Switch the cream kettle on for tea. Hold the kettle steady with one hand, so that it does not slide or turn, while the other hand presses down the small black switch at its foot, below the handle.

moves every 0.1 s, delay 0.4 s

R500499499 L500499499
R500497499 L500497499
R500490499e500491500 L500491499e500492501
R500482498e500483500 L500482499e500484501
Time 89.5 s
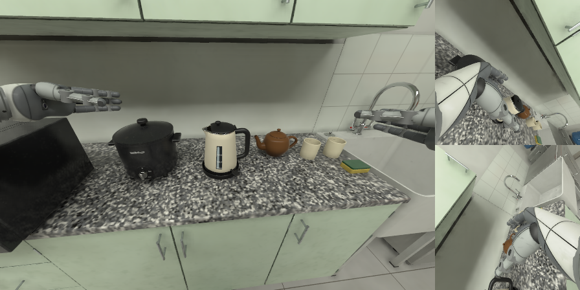C530 R589523326454508588587522543104t509490633i525612635m507613635r489613631e658559252 L437517336593514534536481409104t509510633i525388635m507387635r489387631e353566254

R500475498e500476500 L500475498e500477501
R500475498e500475500 L500474498e500476501
R500475499e500476500 L500475499e500477502
R500480499e500480500 L500479499e500481501
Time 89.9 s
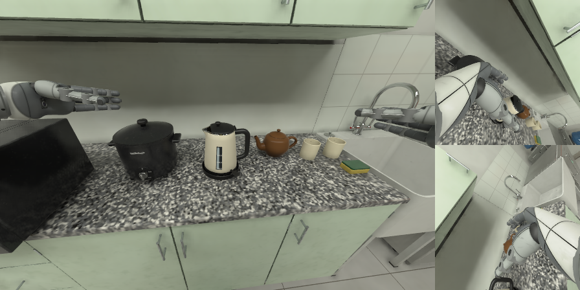C530 R589522326454508588587523543104t509490633i525612635m507613635r489613631e658558252 L437516336593514534536481409104t509510633i525388635m507387635r489387631e353565254

R500481499e500482500 L500481499e500483500
R500481499e500481500 L500481498e500482499
R500483498e500483499 L500483498e500483498
R500491498
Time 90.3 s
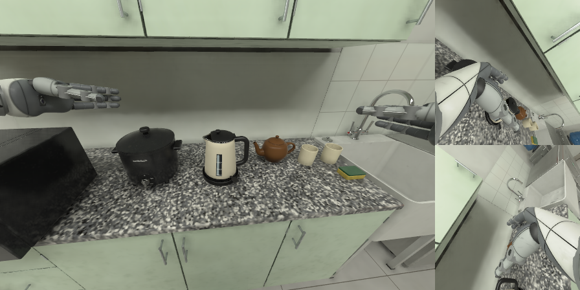C530 R590520326454508588587523543104t509490633i525612635m507613635r489613631e658557252 L437515336593514534536481409104t509510633i525388635m507387635r489387631e353565254

L500497499
hold
hold
hold
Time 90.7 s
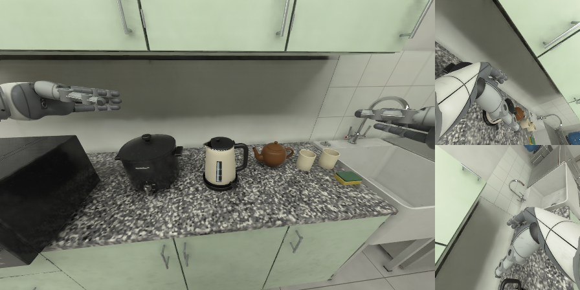C530 R589523326454508588587522543104t509490633i525612635m507613635r489613631e658559252 L437517336593514534536481409104t509510633i525388635m507387635r489387631e353566254

hold
Lt501492502i500495498m500498500
Lt505465505i501484493m500489498r499494498
Lt512428497i503469481m499466490r498487496
Lt518405473i504463472m498455480r495469485
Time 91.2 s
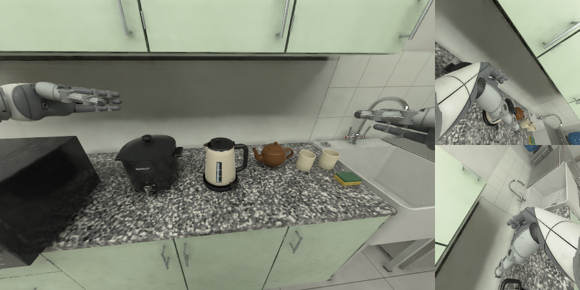C530 R589523326454508588587523543104t509490633i525612635m507613635r489613631e658558252 L437517336593514534536481409104t509510633i525388635m507387635r489387631e353566254

Lt516424466i503476480m498469483r494471484
Lm499486488r495476481
Lm500492492r498491492
Lt501495494i498502502m500498499r499498498
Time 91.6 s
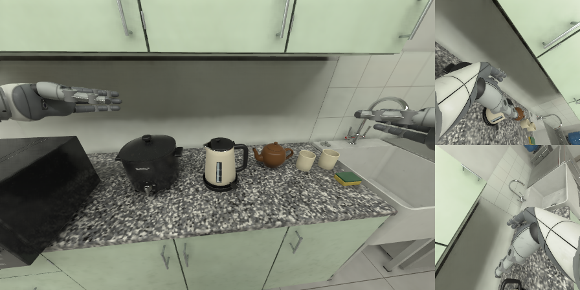C530 R589523326454508588587523543104t509490633i525612635m507613635r489613631e658558252 L437517336593514534536481409086t514474638i526371627m506372633r488380629e353566254

Lt499508499i491530521m499529518r500515511
Lt496527496i490567529m499588516r503570518
Lt493548487i493579518m502607474r507601485
Lt495543483i499563503m503575450r507582449
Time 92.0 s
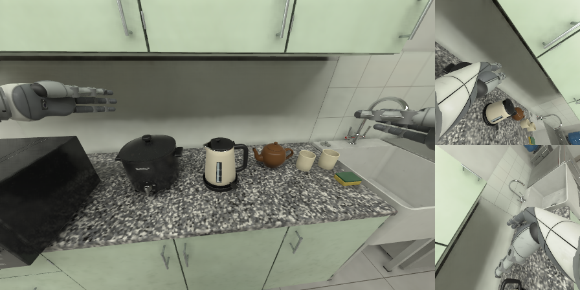C530 R589523326454508588587523543104t509490633i525612635m507613635r489613631e658558252 L437517336593514534536481409039t530398605i529349610m505336612r482348609e353566254

Lt497525484i501533497r504535448
hold
Lt499504499i500504499m500501494r500500492
Rt500501500i500499500m500499500r500499500 L500500499t500502499i500503499m500500496
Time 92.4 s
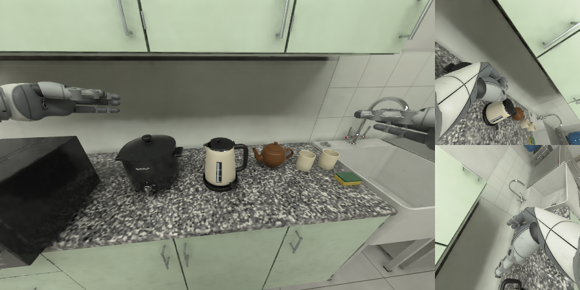C530 R589523326454508588587523543104t509490633i525612635m507613635r489613631e658558252 L437517336593514534536481409000t524435598i517422639m505442610r487441613e353566254

R499502503500498499500t501504501i500496501m500496500r500496500 L503507499503501502500
R498505508499496497500t501507500i500493500m500492500r500492500 L507517499506503505500i500502499
R496510514499493496500t501509500i500491500m500490500r500490500 L513528499508505508500
R495513518498491495500t502510500i500490500m500489500r500490500 L517536499511506510500
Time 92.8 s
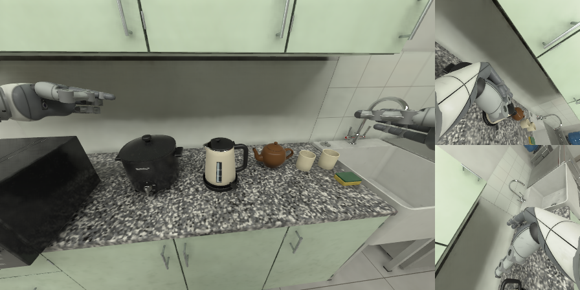C530 R589523326454508588587523543104t509490633i525612635m507613635r489613631e658558252 L437517336593514534536481409000t523452588i519446635m506453582r489456572e353566254

R494516521498490494500t502510500i500490500m500490500r500490500 L519541498513507512500
R493516521499490493500t502510500i500490500m500490500r500490500 L520542498513506512500
R492517521499490493500t502511500i500490500m500489500r500489500 L522542498513506512500
R491517521499490493500t500502500i500500499m500498500r500494500 L524541499513506512500
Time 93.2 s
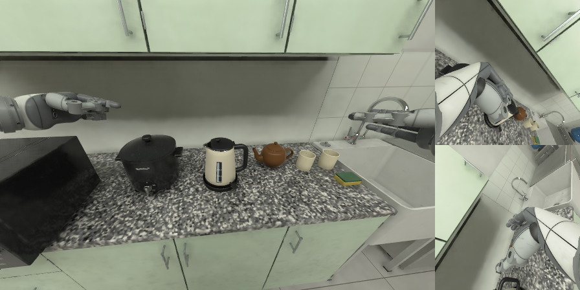C530 R588525330450511586586520548090t510498634i525604636m506605635r489605631e658562252 L440524336593518532534490406000t522452587i519448634m506453581r489456571e354572254

R490518521499490493500t501511500i500494500m500497500r500495500 L526540501512506512500
R489518521500491492500t500501500i500498500m500498500r500499500 L527540503512505511500
R488518522500491492500t501504500i500495500m500495500r500497500 L529539503513505512500
R487517521500491492500t500506500i500496500m500498500 L530538503513505512500
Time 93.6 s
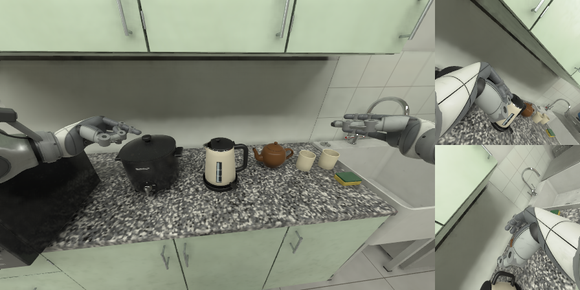C530 R584533340438519576578513561061t512512634i525590636m506589635r489590631e658568252 L450545336591530527523516404000t522452587i519448634m506453581r489456571e359589253

R485517520500492492500t501519497i499490499m500495499 L532537503512504512500
R485517520501492491500t500499500i500499500m500498500 L533536504512503512500
R485517520501492491500m500499500e499481511 L534534504512503513500
R486516519501492491500e498481512 L535533504512503513500
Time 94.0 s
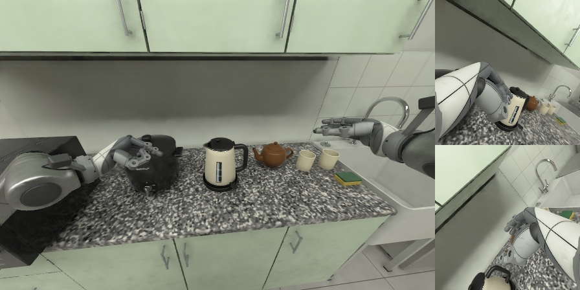C530 R579542349431527567570505571054t513516634i525586635m506587635r489587631e657567254 L462562337587541527511537408000t522452587i519448634m506453581r489456571e364598255

R485515518501493491500e497484516 L536531505512503514500e525519519
R485514517501493490500e496488519 L537530506511502514500e527519522
R485514517501493490500 L537528507511502515500e526515525
R484513516501493490500 L537525507511503515500e526509526
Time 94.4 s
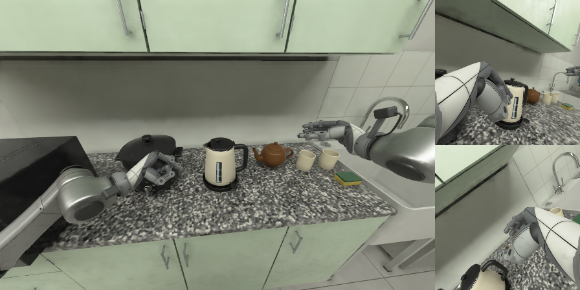C530 R572550358427536559562495579049t513519634i525584635m506584635r489585631e657560258 L476578340580552531498553416000t522452587i519448634m506453581r489456571e372607261

R484513516501493490500 L535521508510503516500
R483513516501493489500 L533518509509503517500
R482512517501493489500 L530514510508503517500
R481511517501493489500 L527512511508503517500
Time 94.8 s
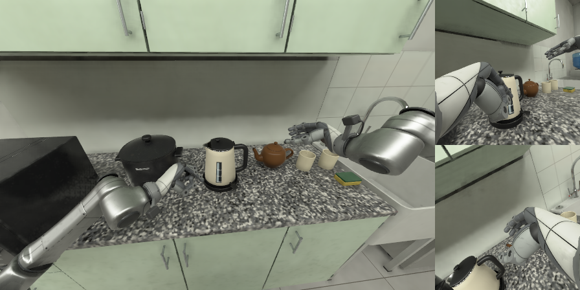C530 R566557366427545552552486584051t513517634i525584635m506584635r489585631e655557266 L492591343569562537482565426000t522452587i519448634m506453581r489456571e383614271

R481510517501494490500 L525510512508504517500
R480510517501494490500 L523509512508504517500
R479510517501494489500 L522509512508504517500
R479509517500494489500 L522509512507504518500
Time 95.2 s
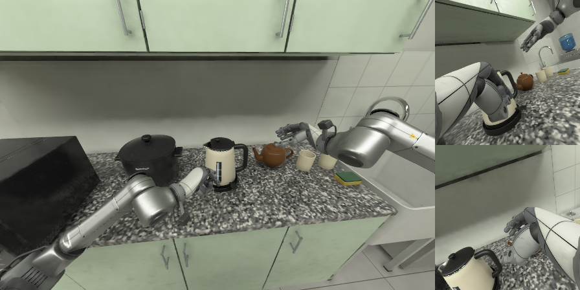C530 R560562372430554546542479588051t513517634i525584635m506584635r489585631e652559274 L504598347557570542465567435000t522452587i519448634m506453581r489456571e390612280

R479508517500494489500 L522508513507504518500
R479508517501494489500 L521508513508503517500
R480508515501494490500 L520508512508503516500
R482507513500495491500 L517507510506503514500e519472523
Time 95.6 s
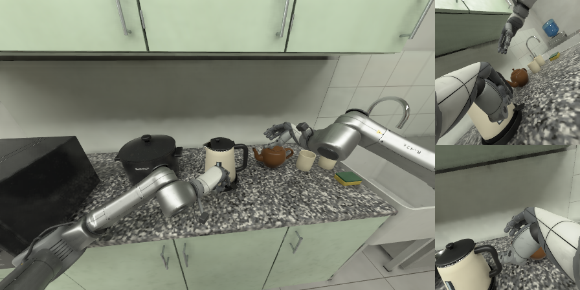C530 R551568380436565540528472592051t513517634i525584635m506584635r489585631e644564289 L515604354539578549443562446000t522452587i519448634m506453581r489456571e400602296

R486505510500497493500 L512505508505502511500e514470520
R489503507501498495500 L509503505504502508500e511475515
R493501503501499497500 L505501502502501505500e507486509
Le503494504
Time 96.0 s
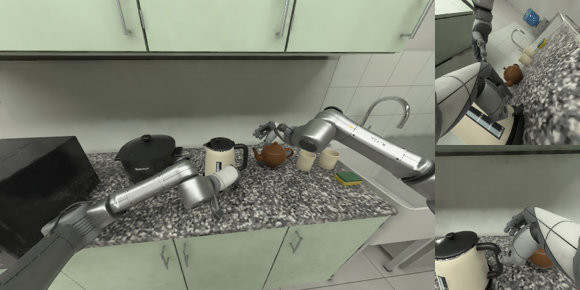C530 R543572386442573535517469593051t513517634i525584635m506584635r489585631e639565297 L522608359524580555428552455000t522452587i519448634m506453581r489456571e407596304

L499499499500500500500
hold
hold
hold
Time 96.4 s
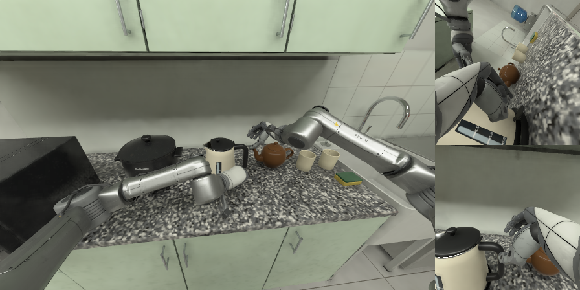C530 R539575390447578533511467594051t513517634i525584635m506584635r489585631e634565302 L526610362514580559420545459000t522452587i519448634m506453581r489456571e412586311

R499498498
L499498498
hold
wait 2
R493505500t500503500i500498500m500497500r500497500 L497499500
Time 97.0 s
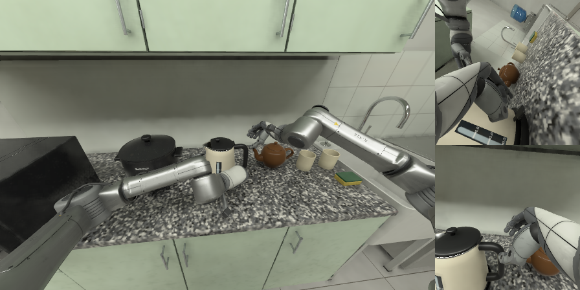C530 R539574390447578533511467594051t513517634i525584635m506584635r489585631e634565302 L526610362515580559420545459000t522452587i519448634m506453581r489456571e412586311

R488512502t501505500i500495500m500495500r500495500 L496499502
R485515504500499500500t501505500r500495500 L494500504
R487515505t501504500i500495500m500495500r500495500 L494500504
R489513504500500500500t501504500i500495500m500495500r500495500 L494501504
R492509502i500496500m500495500r500495500 L494502504
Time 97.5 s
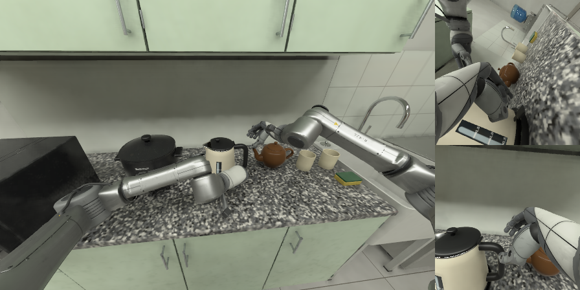C530 R537576390447578533511467594048t513518634i525583635m506583635r489584631e633567304 L526610363515579559420545459000t522452587i519448634m506453581r489456571e411586311

R494505501t501503500i500495500m500495500r500495500 L494504503
R496503500t501503500i500496500m500495500r500495500 L495505502
Rt501503500i500495500m500495500r500495500 L497506502
R499500499t501504500i500495500m500495500r500495500 L498506501
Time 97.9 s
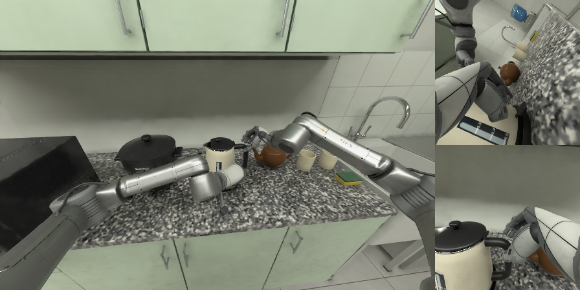C530 R533582392446578533510467594036t514524634i525576635m506576635r489577631e630571306 L524610365515580559420545459000t522452587i519448634m506453581r489456571e409585310

Ri500495500m500495500r500495500 L498506500
Rt501504500i500495500m500495500r500495500 L498505499
Rt501504500i500495500m500500499r500495500
Rt500499500i500499499m500499499r500495500
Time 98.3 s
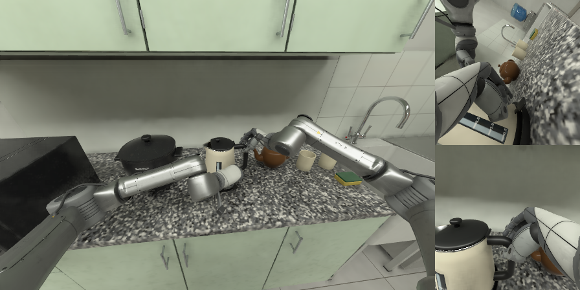C530 R532584393446578533510467594027t515527634i525571635m506570635r489571631e629572307 L522613366515579559420545459000t522452587i519448634m506453581r489456571e409586310

Rt500506499i499496499m500497499
Rt501514496i499492497m500494498r500497499
Rt502520494i499489496m500493498r500496499 L500500499
Rt501519494 L500503498
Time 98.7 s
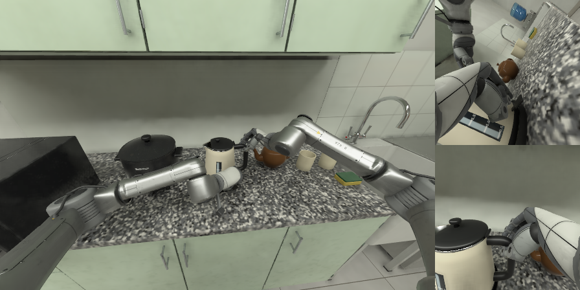C530 R532584393446578533510467594021t515530634i525567636m506568635r489565632e629572307 L522615366515580559420545459000t522452587i519448634m506453581r489456571e408587309

Rt501519495i498489497m500493498r500496499 L500506498500500499500
Rt501519495 L499508498
Rt501519494 L499508499
Rt501519494i499489496 L499507499
Rt501519494 L499506499
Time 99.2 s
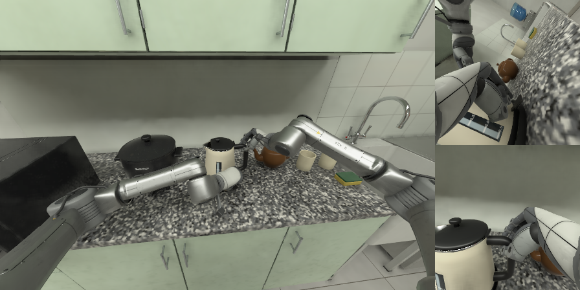C530 R532584393446578533510467594018t515532634i525566635m507566635r489563632e629572307 L522616366515580559420545459000t522452587i519448634m506453581r489456571e409587309

Rt501519494 L499505499i499497501
Rt501519494r500496498 L499504499
Rt501519494 Li500501500
Rt501519494 Li501503499
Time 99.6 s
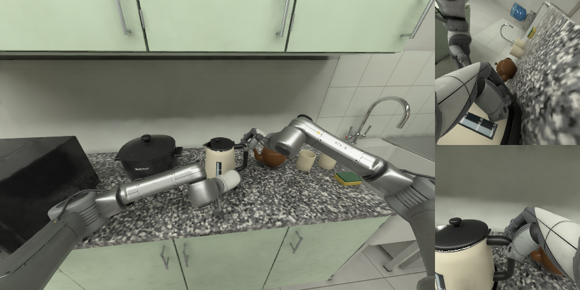C530 R532584393446578533510467594018t515532634i525565635m507566636r489563632e629572307 L522620366515579559421545459000t522452587i519448634m506453581r489456571e409590308

Rt501519494r500497499 L500491498i500502499
Rt501519494 L501481496
Rt501519494 L503474493
Rt501519494 L505474490
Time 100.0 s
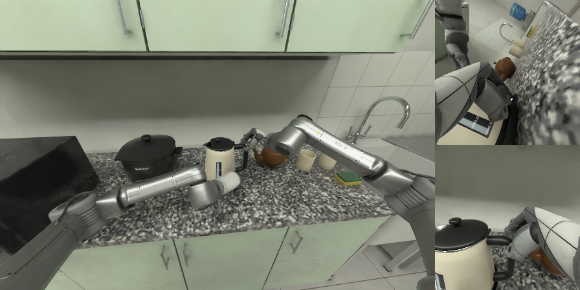C530 R532584393446578533510467594018t515532634i525565635m507566636r489563631e629572307 L522621366515579559421545459000t522452587i518447635m506453581r489456571e409591307

Rt501519494 L504483492
Rt501519494
Rt501519494 L499498499
Rt501519494
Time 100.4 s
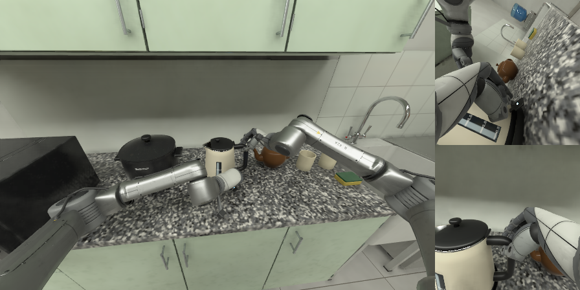C530 R532584393446578533510467594018t515532634i525565635m507566636r489563632e629572307 L523614365515579559421546459000t522452587i519448634m506453581r489456571e409586310

Rt501519494
Rt501519494
Rt500510498i499495499m500497499r500498499 L499498497
Rt500499500i500499500m500499500r500499500 L499495494
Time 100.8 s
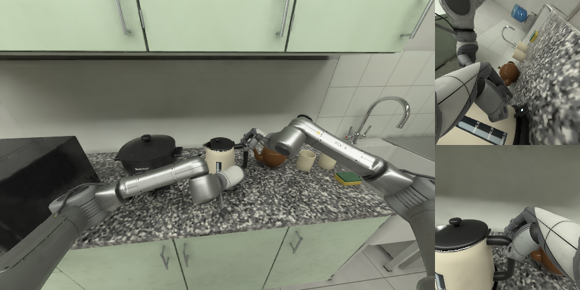C530 R532584393446578533510467594018t515532634i525565635m507566636r489563632e629572307 L524611363515579559421545459000t522452587i519448634m506453581r489456571e410585310

Ri500501500m500501500r500501500 L500494490501501501500
L502494486e502501500
R499498498t500500499i500501500m500501500r500501500 L504496483500502501500e504503500
R500497498t500499500i500501500m500501500r500502500 L506497482500502501500
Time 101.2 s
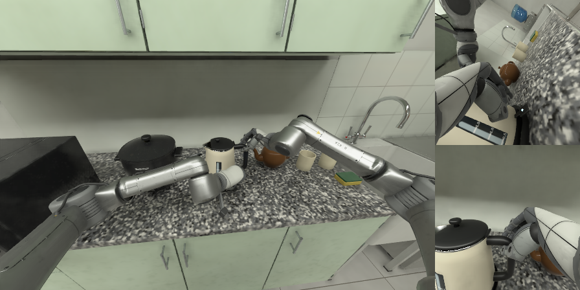C530 R532584393446578533510467594019t515531634i525566636m507566636r489563632e629572307 L524611363515579559421545459000t522452587i519448634m506453581r489456571e410585310

R503492496t499495500i500505500m500505500r500506500 L507499482500502501500
R507486493500501500500t499493500i500510499m500511499r500510499 L507500482500502501500
R511480490501502499500t499491500i500512499m500512499r500513500 L507501483
R514473487t498490500i500511500m499511500r500514500 L506501484500501501500
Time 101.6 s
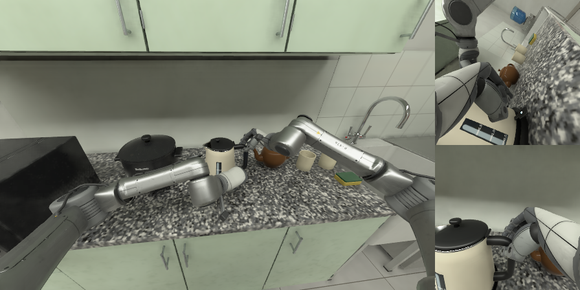C530 R532584393446578533510467594022t515529634i525568636m507568636r489565632e629572307 L526609358515579559419545461000t522452587i519448634m506453581r489456571e411586310

R514468484501502499500t498490500i500510500m499509500r500513500 L505501486500501501500
R514467483t498490500i500510500m500510500r500512500 L505500488500502501500
R512467483501502499500t498490500i500511500m500510500r500511500 L504500489
R510469484t499492500i500509500m500509500r500509500 L503501491
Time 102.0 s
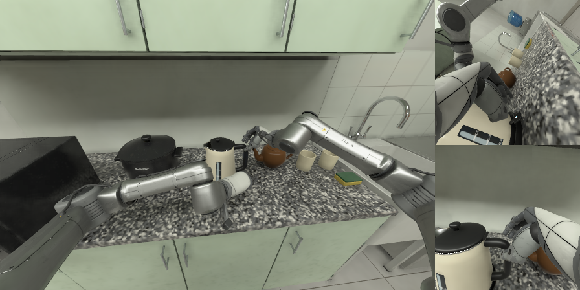C530 R536578390447578534512466593042t514521634i525579635m507580635r489577631e633567304 L529609351516579559418544463000t522452587i519448634m506453581r489456571e413587311

R507473487501501500500 L502501493
R505480489500501500500t500499500 L501500495
R502487493
R500493496
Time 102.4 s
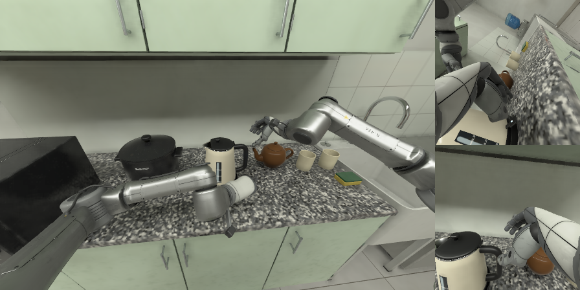C530 R542564384449578537514465593068t512508634i525592635m507592635r489593632e637558300 L531610346516580558417543465000t522452587i519448634m506453581r489456571e415588312

hold
L499499499501501500500
hold
L499499498500500500500
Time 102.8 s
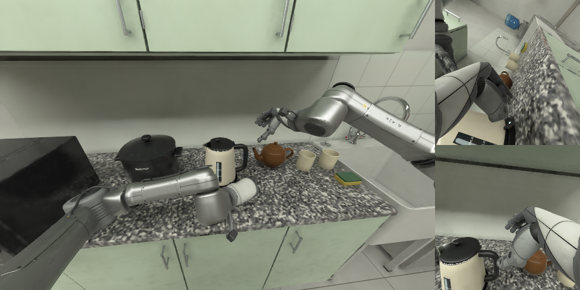C530 R544557381450578538515465592074t511506634i525596635m506596635r488597631e639554298 L532610345516580558417543465000t522452587i519448634m506453581r489456571e415588312

hold
L500499499
hold
hold
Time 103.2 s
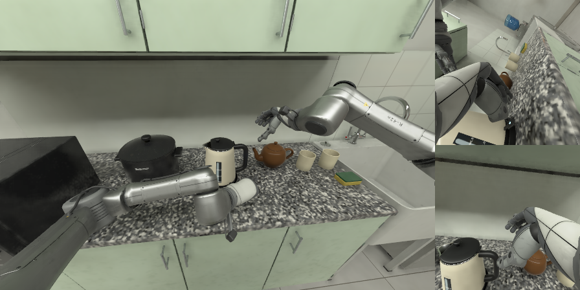C530 R544557380450578538515465592074t511506634i525596635m506596635r488597631e639554298 L532610345516580558416543465000t522452587i519448634m506453581r489456571e415588312

hold
hold
hold
hold
hold
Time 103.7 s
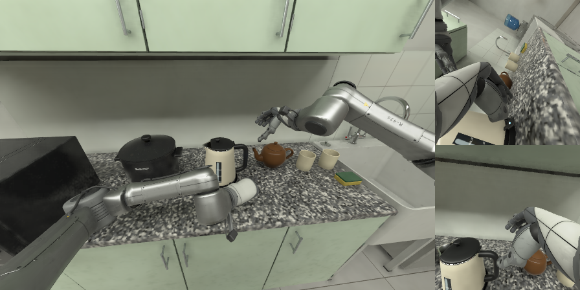C530 R544557380450578538515465592074t511506634i525596635m506596635r488597631e639554298 L532610345516580558416542465000t522452587i519448634m506453581r489456571e415588312

hold
hold
hold
hold
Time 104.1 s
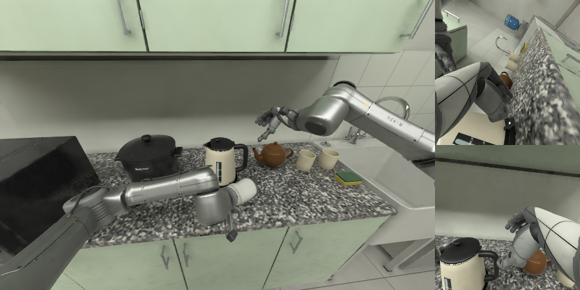C530 R544557380450578538515465592074t511506634i525596635m506596635r488597631e639554298 L532610345516580558416542465000t522452587i519448634m506453581r489456571e415588312

hold
hold
hold
hold
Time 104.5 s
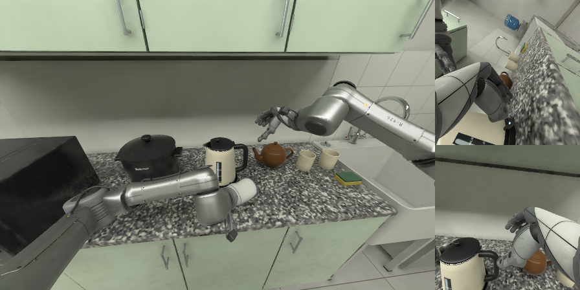C530 R544557380450578538515465592074t511506634i525596635m506596635r488597631e639554298 L532610345516580558416542465000t522452587i519448634m506453581r489456571e415588312

done
